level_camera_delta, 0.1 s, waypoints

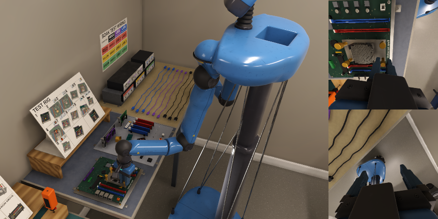R 324 1082 1772, 0 100 0, 77 0 64, 94. L -139 1114 947, 0 100 0, 86 0 -51, 19. Base. Camera 1178, 3 58 82, 100 -5 0

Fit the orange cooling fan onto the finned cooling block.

R500500500 L501489502500500500500 B500500500
